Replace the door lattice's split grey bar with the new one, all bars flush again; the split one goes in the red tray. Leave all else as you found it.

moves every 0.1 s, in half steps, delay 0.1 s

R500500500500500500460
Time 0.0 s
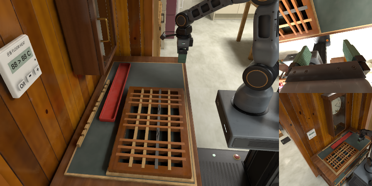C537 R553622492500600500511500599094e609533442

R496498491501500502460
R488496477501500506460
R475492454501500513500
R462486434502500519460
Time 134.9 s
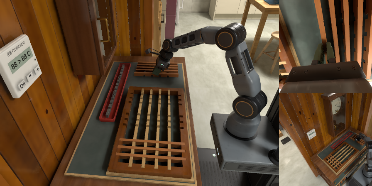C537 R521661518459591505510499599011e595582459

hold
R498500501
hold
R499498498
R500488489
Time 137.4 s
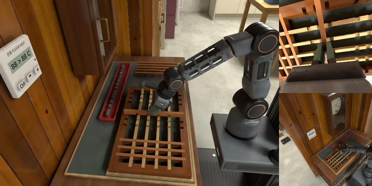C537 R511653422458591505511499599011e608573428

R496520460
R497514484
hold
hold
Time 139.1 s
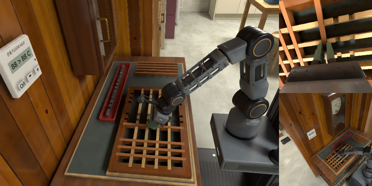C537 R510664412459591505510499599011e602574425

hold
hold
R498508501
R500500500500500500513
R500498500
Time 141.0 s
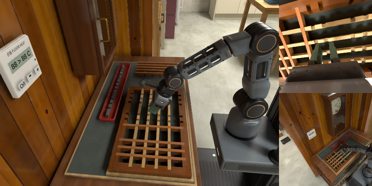C537 R512655432458591504510500599024e609573430

R511500613
R511500613
R512502611
R512502611
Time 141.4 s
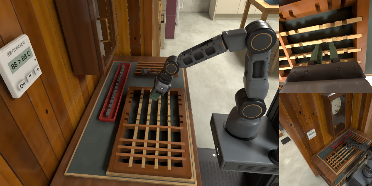C537 R515655456458591504510500599024e609573433

R510500612
R511500613
R511500613
R511500613
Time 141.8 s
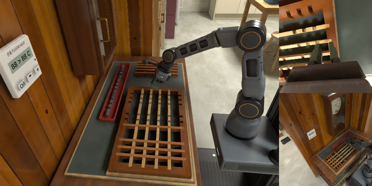C537 R517655479458591504510500599024e606574439

R512500611
R512502611
R510502612
R511502609
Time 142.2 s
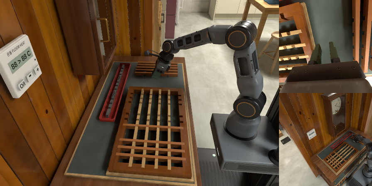C537 R520655503458591504510500599024e600577448

R511508604
R510514592
R507522565
R504524538
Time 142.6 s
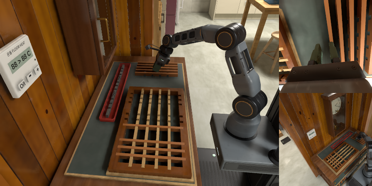C537 R522657524459591504510500599024e595582460

R499516513
R500506504
hold
hold
R499510498
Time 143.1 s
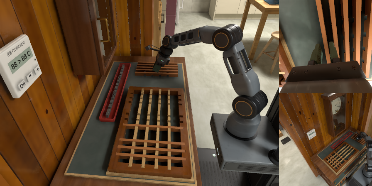C537 R522660527459591504510500599024e594585464

R501522497
R502530499
R502526499503500501500
R500516500
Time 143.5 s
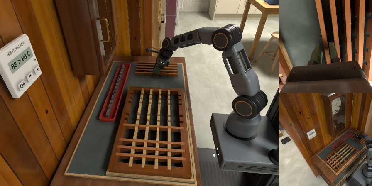C537 R522664526459591505510500599024e593585464

R500504500500500500500
hold
R500500500500500500476
hold
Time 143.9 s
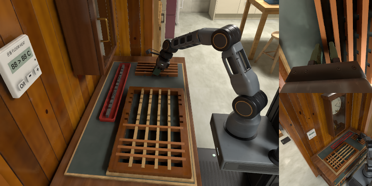C537 R522666526458591505510499599024e593586465

hold
R500500500
hold
hold
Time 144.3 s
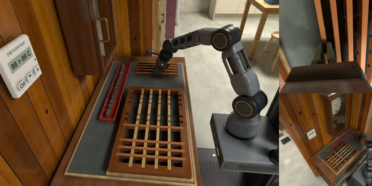C537 R522666526458591505510499599011e593586465

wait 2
R500484500
R500468500
R500458500
R500462500
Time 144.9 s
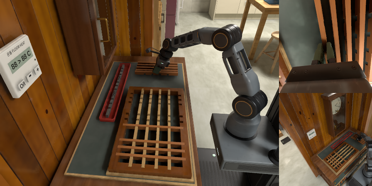C537 R522663526458591505510499599011e594585464

R500476500
R500490500
hold
hold
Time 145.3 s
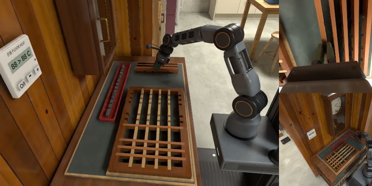C537 R522658526458591505510499599011e595584463

R498490490
R498480477
R496476445
R492482416
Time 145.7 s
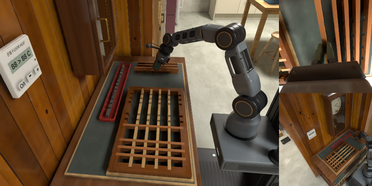C537 R522655523458591506510499599011e596583461

R488490398
R490498393
R489500391
R489500391
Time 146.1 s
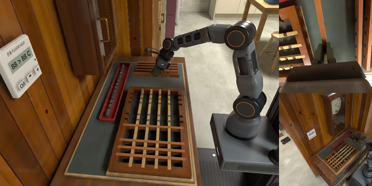C537 R520653502458591506510498599011e600577450

R489500391
R489500391
R489500391
R489500391
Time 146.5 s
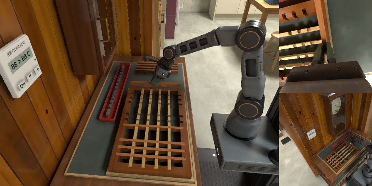C537 R517653479458591506511498599011e606574440

R489500391
R489500391
R489500391
R489498391
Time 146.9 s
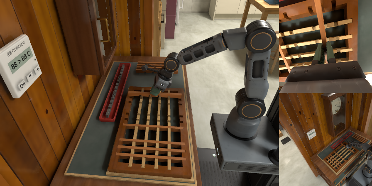C537 R515653456458591506510498599011e610572434

R487500392
R488502394
R490504397497500499500
R490508408
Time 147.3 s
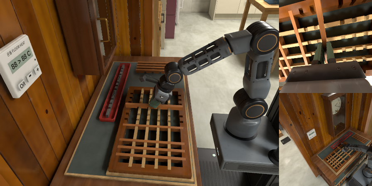C537 R512654433458591506510498599011e611572431

R492516436
R495520463
R500514485
R500506496
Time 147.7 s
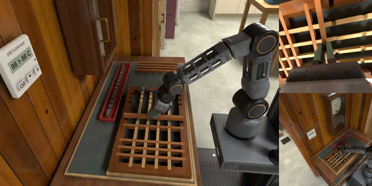C537 R511657421458591505510499599011e607573428

hold
hold
hold
R500502500501500502500
R500506500
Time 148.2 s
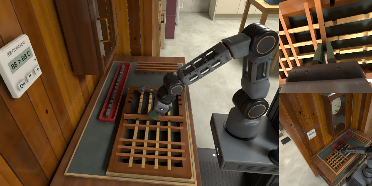C537 R511657421458591505510499599011e607573428

R500512500
R501520502
R501522502
R498526501
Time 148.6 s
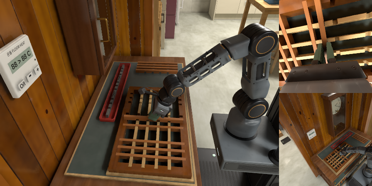C537 R511659421457590505510499599011e606573428

R498532501
R498534501
R496532502
R496528502
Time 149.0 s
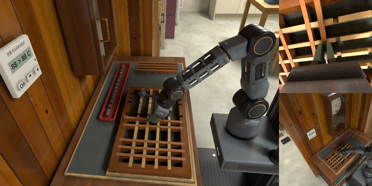C537 R511663421458590505510499599011e604574428

hold
hold
hold
hold
R498508501
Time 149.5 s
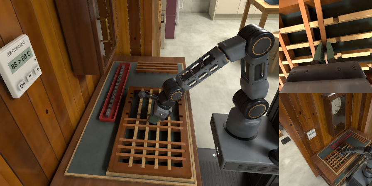C537 R511664421458591505510499599011e603574428

R500500500500500500513
hold
hold
hold
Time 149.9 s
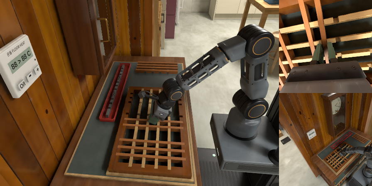C537 R511664421458591505510499599020e603574428

hold
hold
R500484500
R501468506
R504458533
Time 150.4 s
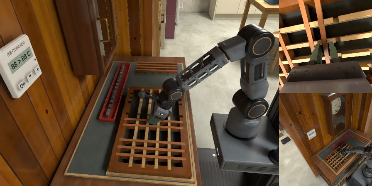C537 R511663421458591505510499599024e604574428

R507462565
R509474590
R510488603
R511496609
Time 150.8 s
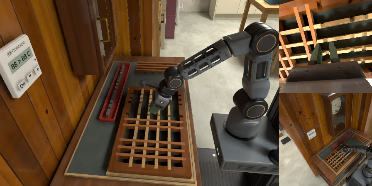C537 R513655435458591505510500599024e610572431

R512500611
R511502613
R511502613
R511500613
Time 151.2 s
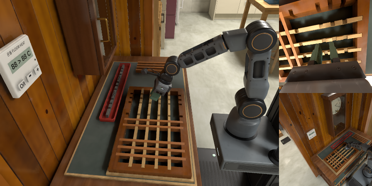C537 R515655455458591504510500599024e609573434

R512500611
R512500611
R512500611
R511500613
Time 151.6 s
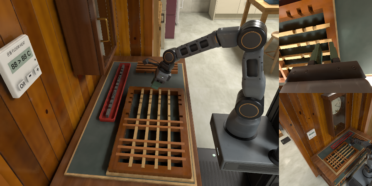C537 R517655479458591504510500599024e606574440

R510502612
R509500610
R512500611
R512500611
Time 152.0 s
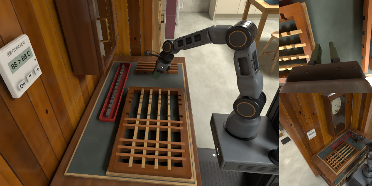C537 R520655503458591504510500599024e600577449

R511502609
R509508601
R509516590
R507522565
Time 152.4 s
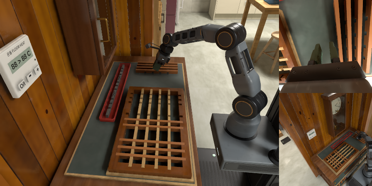C537 R522656525458591504510500599024e595583462

R503524536
R500516515
hold
hold
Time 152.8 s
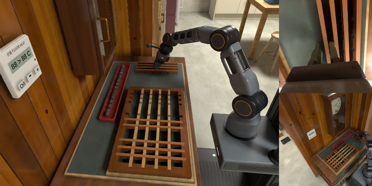C537 R523660535458591505510500599024e593588468

hold
hold
R500512500
R502524499
R502530499
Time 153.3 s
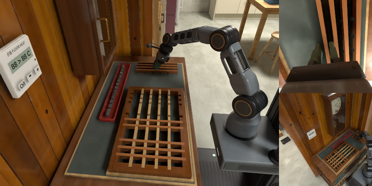C537 R523661535458591505510499599024e593588469

R502526499
R500516500
hold
R500500500
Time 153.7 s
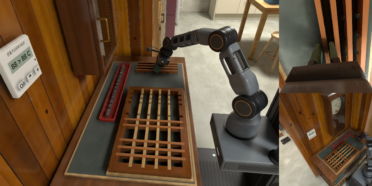C537 R523666535458591505510499599024e592589470

R500500500500500500476
hold
R500500500
hold
hold
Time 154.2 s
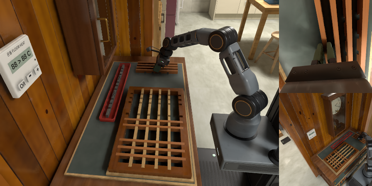C537 R523666535458591505510499599012e592589470

hold
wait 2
R500484500
R500468500
R500458500
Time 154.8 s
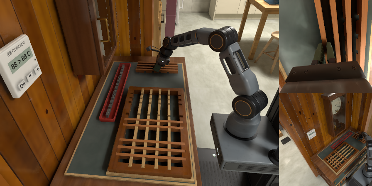C537 R523664535458591505510499599011e592589469

R500460500
R500476500
hold
hold
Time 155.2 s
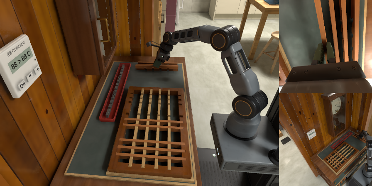C537 R523658535458591505510499599011e593587468

R498488490
R498478475
R496476445
R492484418
R491490399
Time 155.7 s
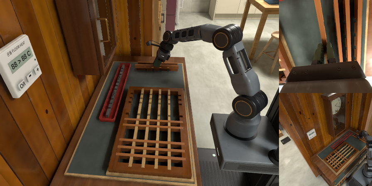C537 R523655529458591505510499599011e595584464

R490496393
R489500391
R489500391
R490500393
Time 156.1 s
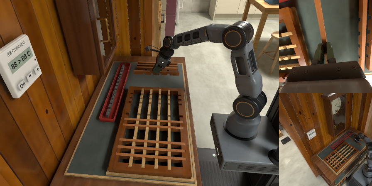C537 R520653507458591505511499599011e600578451

R490500393
R487500392
R487500392
R489500391
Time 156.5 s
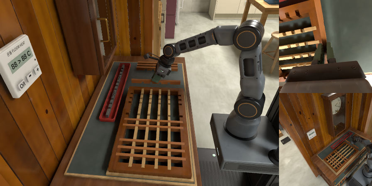C537 R518653484458591505511499599011e605574441

R489498391
R490498393
R490500393
R489500391
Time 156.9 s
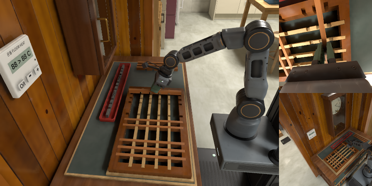C537 R516653461458591505511499599011e610573434

R488502394
R490506402
R492510412
R493516435
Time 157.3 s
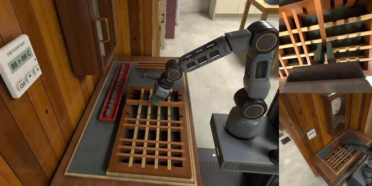C537 R513654439458591505511499599011e611572431

R496520460
R497514484
hold
hold
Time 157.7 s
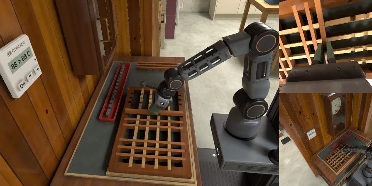C537 R512657429458591505510499599011e609573430

hold
hold
R499502503
R499506503
R499514503
